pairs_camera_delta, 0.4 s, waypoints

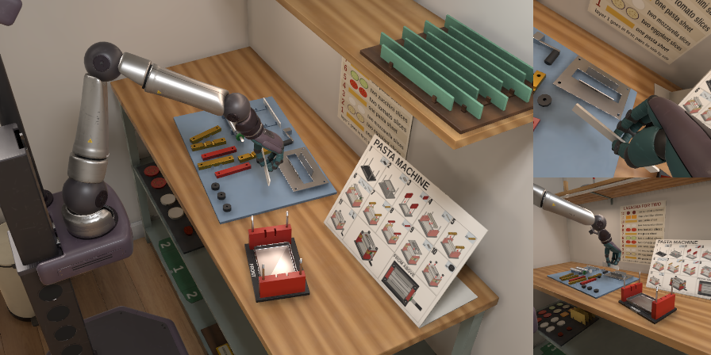R -4 -43 1829, -14 75 64, 96 -6 28, 0, tips 15 40 124, 21 55 125, 4 54 125, -12 53 121, -28 51 109. Base. Camera 1290, -1 -76 -65

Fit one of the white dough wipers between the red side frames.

position x=+8 y=+107 z=-132 rotation rx=-0.5 ry=-2.5 rz=+3.2 thumb thumb_x=+0 thumb_y=+10 thumb_z=-3 index index_x=+0 index_y=-6 index_z=-3 middle middle_x=+0 middle_y=-3 middle_z=-1 ring ring_x=+0 ring_y=-1 ring_z=+0 little little_x=+0 little_y=+0 little_z=+0
